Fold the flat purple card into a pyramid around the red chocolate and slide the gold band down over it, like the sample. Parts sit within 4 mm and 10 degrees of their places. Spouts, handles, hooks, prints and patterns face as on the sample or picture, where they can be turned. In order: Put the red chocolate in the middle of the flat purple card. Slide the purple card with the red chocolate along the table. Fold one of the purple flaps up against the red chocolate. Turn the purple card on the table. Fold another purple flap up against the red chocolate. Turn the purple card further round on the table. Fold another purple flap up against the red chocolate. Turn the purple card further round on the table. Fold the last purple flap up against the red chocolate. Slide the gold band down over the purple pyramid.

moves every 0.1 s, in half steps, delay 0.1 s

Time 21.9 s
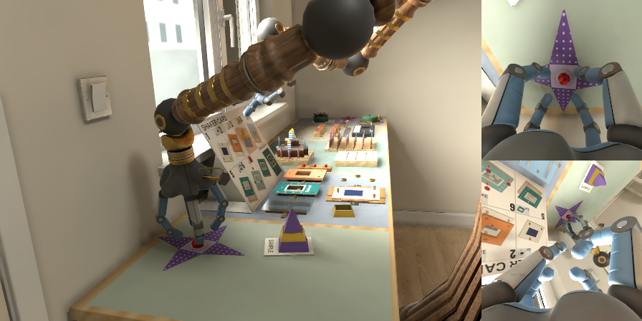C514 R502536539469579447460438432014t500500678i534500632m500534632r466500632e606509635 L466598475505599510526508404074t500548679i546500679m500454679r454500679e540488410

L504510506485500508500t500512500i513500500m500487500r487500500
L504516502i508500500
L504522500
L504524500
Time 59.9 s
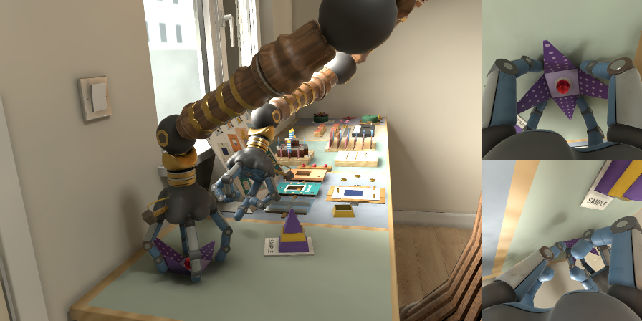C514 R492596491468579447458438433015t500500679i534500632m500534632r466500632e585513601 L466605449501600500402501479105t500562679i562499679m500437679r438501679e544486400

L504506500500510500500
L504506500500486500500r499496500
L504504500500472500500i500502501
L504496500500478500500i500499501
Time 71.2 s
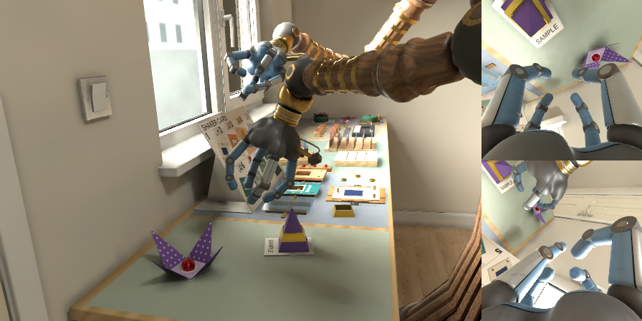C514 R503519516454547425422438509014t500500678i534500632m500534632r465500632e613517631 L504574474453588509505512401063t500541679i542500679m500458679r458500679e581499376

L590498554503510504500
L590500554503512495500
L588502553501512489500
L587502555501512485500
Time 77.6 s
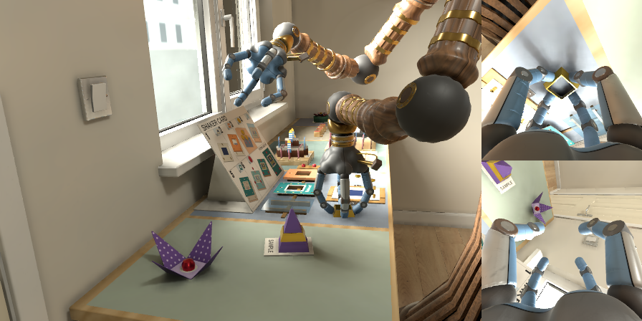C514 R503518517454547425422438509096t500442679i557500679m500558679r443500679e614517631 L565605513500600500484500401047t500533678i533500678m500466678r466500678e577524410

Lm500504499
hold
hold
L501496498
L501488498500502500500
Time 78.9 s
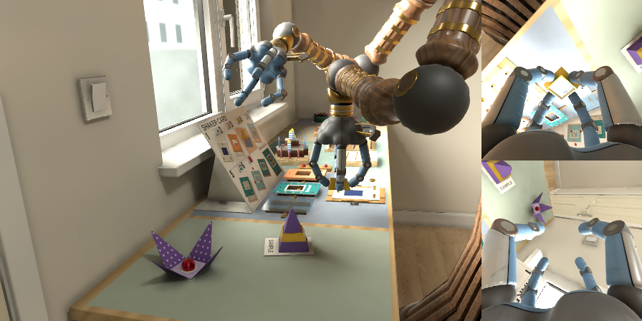C514 R503518517454547425422437509096t500442679i557500679m500558679r443500679e614517631 L560583510495600503482502402047t500533678i534500678m500466678r466500678e573519404

L438476457513506528500
L437482455512506530500
L435484456509508531500
L431486454506508529500e517456442
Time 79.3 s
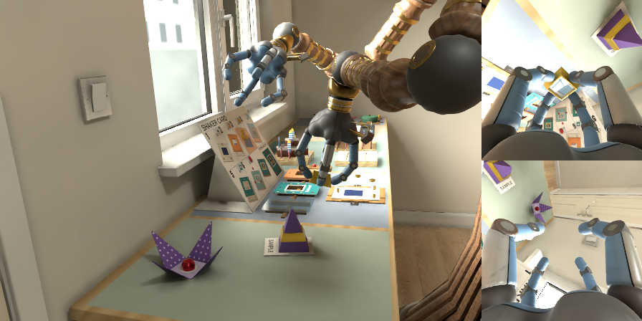C514 R503518516454547425422437509096t500442679i557500679m500558679r443500679e614517631 L546577501475596512476506403047t500533678i534500678m500466678r466500678e574508389

L426490451501506525500
L420492449497506521500
L416492449493506519500
L417492447492506516500
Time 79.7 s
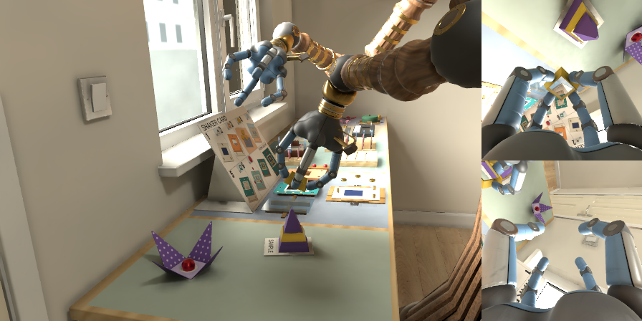C514 R503518516454547425422437509096t500442679i557500679m500558679r443500679e614517631 L529575491458589516470502405047t500533678i534500678m500466678r466500678e576498378

L419488448490506511500
L418482450488506506500
L417476451487506498500
L418472450488506492500
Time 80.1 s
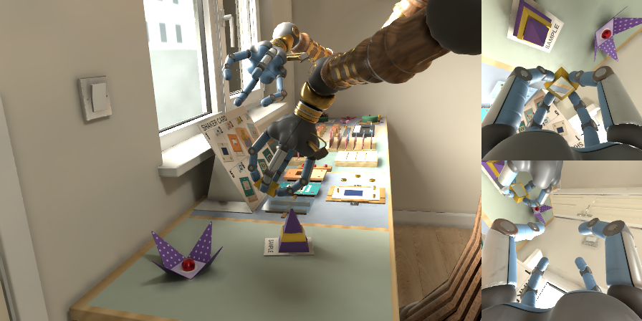C514 R503518516454547425422437509096t500442679i557500679m500558679r443500679e614517631 L510572479452587511465493406047t500533678i534500678m500466678r466500678e571487373

L419472452488506488500
L420474453487508485500
L426478456490508480500t500498499m501505498
L429484459492506474500
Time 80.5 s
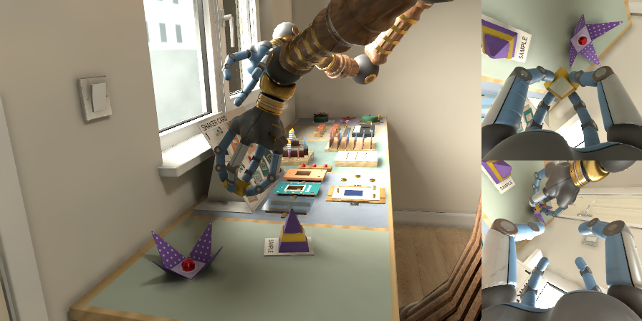C514 R503519516454547425422437509096t500442679i557500679m500558679r443500679e614517631 L492567467460591505460488409047t500533678i534500678m500466678r466500678e560471373

L432490461492506470500
L436494463493506468500
L438496464495506469500
L439496464496506471500
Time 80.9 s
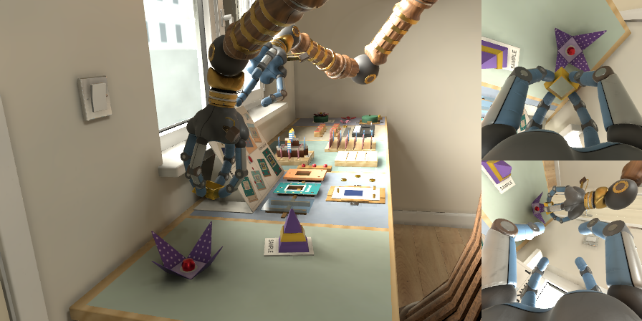C514 R503518516454547425422437509096t500442679i557500679m500558679r443500679e614517631 L477566458481598502453492412047t500533678i534501678m500466678r466500678e548458379

L446494470498506477500
L458496476499506484500
L476498484
L490498493499502497500
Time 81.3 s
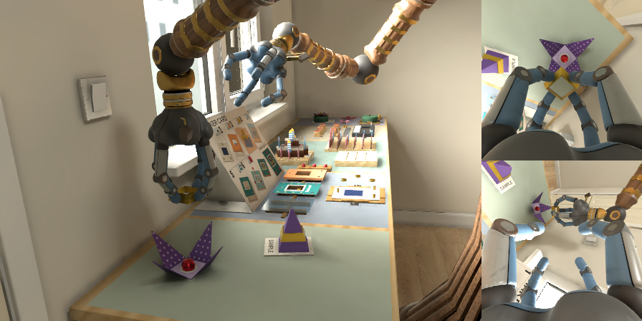C514 R503519516454547425422438509096t500442679i557500679m500558679r443500679e614517631 L465566451499600501448500415047t500533678i534501678m500466678r466500678e540457387

hold
L502498501499500502500
L502498501
hold
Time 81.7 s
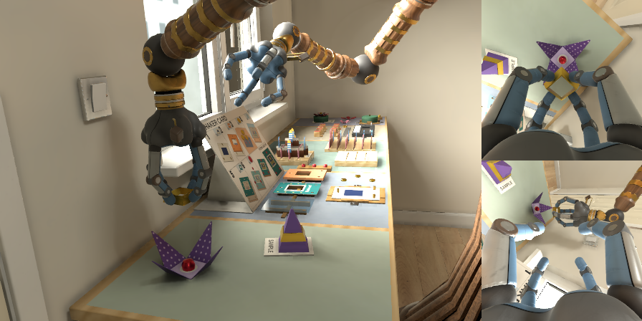C514 R503518516454547425422437509096t500442679i557500679m500558679r443500679e614517631 L464566450501600501447501415047t500533678i534501678m500466678r466500678e539457389

R502500501
R499504497 L503498499
R496510489 L504496497
R488524474 L501496494
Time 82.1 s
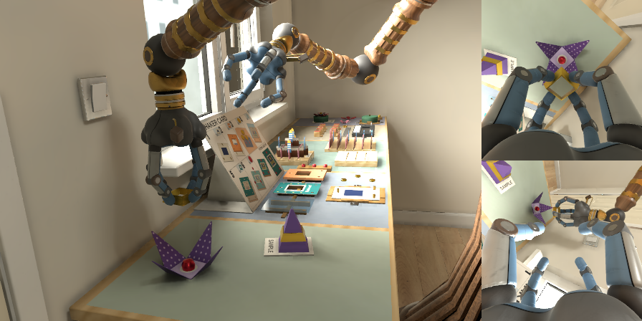C514 R502519516454547425422438509096t500442679i557500679m500558679r443500679e614517631 L464566450500600500447500415047t500533678i534501678m500466678r466500678e540457388

R480540459 L499496493500502500500
R472552447 L500496496
R469556443 L501496498
R468558442e463504458 Li497499499m499504498
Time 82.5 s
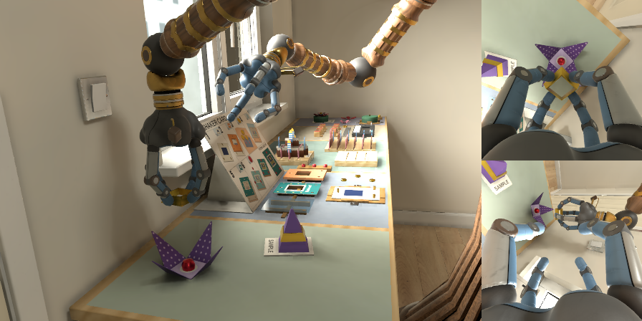C514 R497529506455547424422438508096t500442679i557500679m500558679r443500679e609519624 L463565448500600501447501415047t500533678i534501678m500466678r466500678e540457388

R468558442e463502458
R469556443e463502453 L504496502
R470556441e463500451
R469558441e461498448
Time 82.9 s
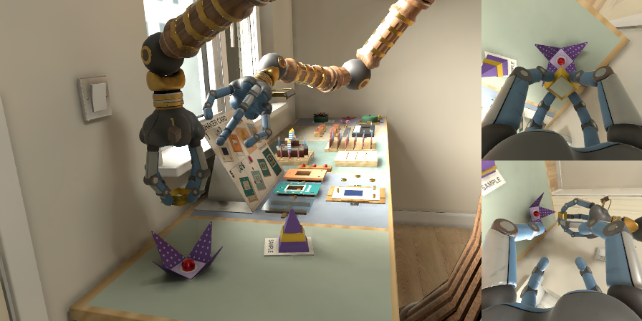C514 R489542493455547424422438508096t500442679i557500679m500558679r443500679e602520615 L463565448500600500447500415047t500533678i534500678m500466678r466500678e540457388

R468558442e459494447 Li497500499
R468558442e459492447 L502498501
R468556442e457488442
R468556442500504500500e456486439 Lm500504499
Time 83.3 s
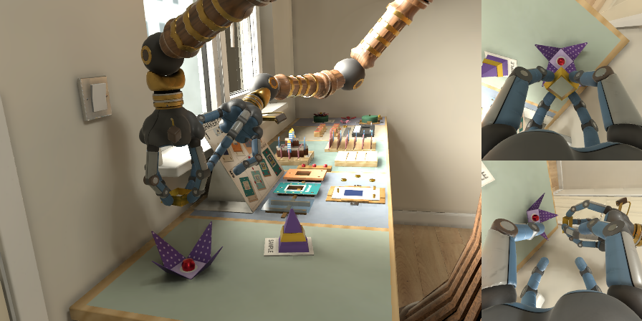C514 R482555479455547424422438508096t500442679i557500679m500558679r443500679e593519604 L463565448500600500447500415047t500533678i534500678m500466678r466500678e540457388

R469554443
R470550446
R472544451
R477534460
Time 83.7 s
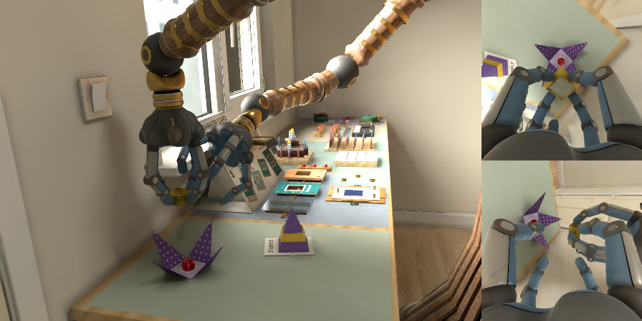C514 R475568467454547425422438509096t500442679i557500679m500558679r443500679e584516591 L463565448500600500447500415047t500533678i534500678m500466678r466500678e540457388

R482522469
R485514475
R488510479
R493504486
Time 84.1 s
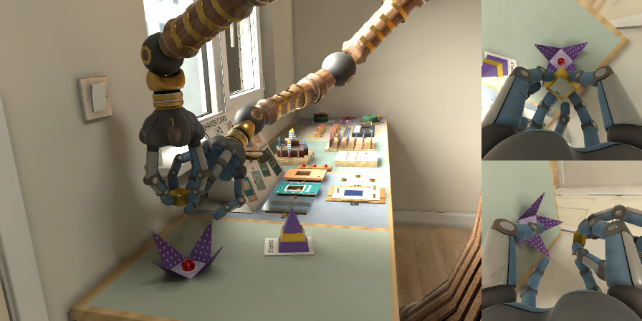C514 R470573460454547425422438509096t500442679i557500679m500558679r443500679e579513581 L463565448500600500447500415047t500533678i534500678m500466678r466500678e540457388

R499502493
hold
hold
hold
Rm499500500
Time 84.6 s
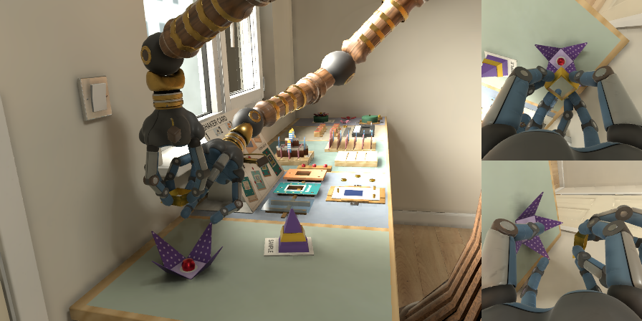C514 R469574458453547425422438509096t500442679i557500679m500557679r443500679e578512577 L463565448500600500447501415047t500533678i534501678m500466678r466501678e540457388

hold
Ri501500500
R504494500m500501500 L504496502
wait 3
R502494496t500505500i494500500m500495500r506500500 Lm501504498
R499492493t500511500i489500500m500489500r512500500
